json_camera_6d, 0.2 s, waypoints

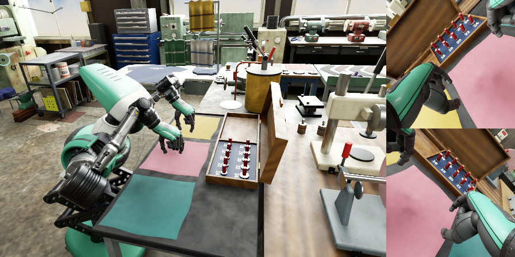R -80 87 962, 4 88 47, 100 0 -8, 28, tips 15 17 124, 15 77 126, 6 43 74, -10 40 66, -21 39 59. L -35 1 1117, 3 88 47, -91 -17 38, 25, tips 15 -19 125, 15 -75 125, 7 -44 74, -10 -40 66, -21 -39 59. Base. Camera 606, -3 -88 -47
{"right": {"position": [-0.080, 0.087, 0.962], "rotation": [0.075, -0.476, 0.876, 0.997, 0.004, -0.083], "gripper": 0.028, "thumb": [0.015, 0.017, 0.124], "index": [0.015, 0.077, 0.126], "middle": [0.006, 0.043, 0.074], "ring": [-0.010, 0.040, 0.066], "little": [-0.021, 0.039, 0.059]}, "left": {"position": [-0.035, 0.001, 1.117], "rotation": [-0.412, 0.441, -0.797, -0.911, -0.173, 0.375], "gripper": 0.025, "thumb": [0.015, -0.019, 0.125], "index": [0.015, -0.075, 0.125], "middle": [0.007, -0.044, 0.074], "ring": [-0.010, -0.040, 0.066], "little": [-0.021, -0.039, 0.059]}, "base": [0.000, 0.000, 0.000]}

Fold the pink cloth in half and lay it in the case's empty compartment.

{"right": {"position": [-0.079, 0.088, 0.963], "rotation": [0.077, -0.476, 0.876, 0.996, 0.005, -0.085], "gripper": 0.028, "thumb": [0.014, 0.017, 0.124], "index": [0.015, 0.077, 0.126], "middle": [0.006, 0.044, 0.074], "ring": [-0.010, 0.040, 0.066], "little": [-0.021, 0.039, 0.059]}, "left": {"position": [-0.034, 0.002, 1.118], "rotation": [-0.413, 0.440, -0.798, -0.910, -0.174, 0.375], "gripper": 0.025, "thumb": [0.015, -0.019, 0.125], "index": [0.015, -0.074, 0.125], "middle": [0.007, -0.044, 0.074], "ring": [-0.010, -0.040, 0.065], "little": [-0.021, -0.039, 0.059]}, "base": [-0.015, -0.016, 0.002]}
